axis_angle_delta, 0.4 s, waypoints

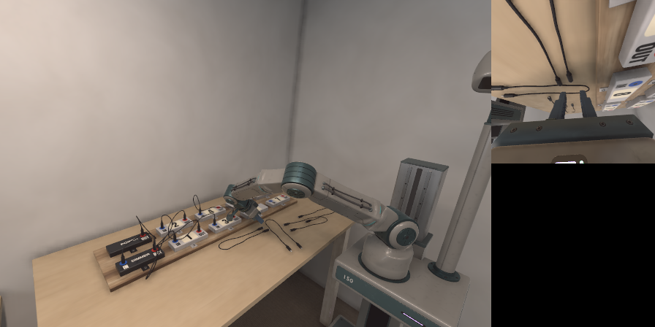R 193 -508 58, -67 8 -74, -14 -99 1, 26. Base. Camera 912 184 646, -63 -71 -30, -76 65 4

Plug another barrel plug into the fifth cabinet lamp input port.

position: 0.6 0.4 -1.8; rotation: 0.09 0.83 0.55 9.2
base: 0.0 0.0 0.0
